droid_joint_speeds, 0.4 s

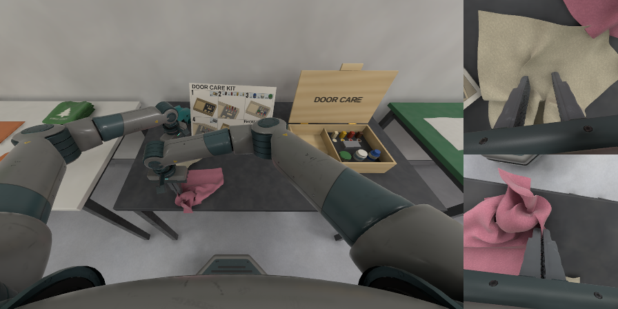R joints 71 -14 -100 83 -110 83 -80, 441 228 29, 2 0 -100, 0 100 0, 2. L joints 70 38 -89 83 -104 77 -68, 653 256 14, -1 0 -100, -91 42 0, 37. Torso joints 764. Base. Head 0 52. Camera 128 1 682, 62 0 -79, 0 -100 0

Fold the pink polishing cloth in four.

[0.00, 0.00, 0.00, 0.02, 0.00, 0.00, 0.02, 1.00, 0.00, 0.00, 0.00, 0.00, 0.00, 0.00, 0.00, 0.72, 0.000, 0.000, 0.000, 0.000, 0.00, 0.00]
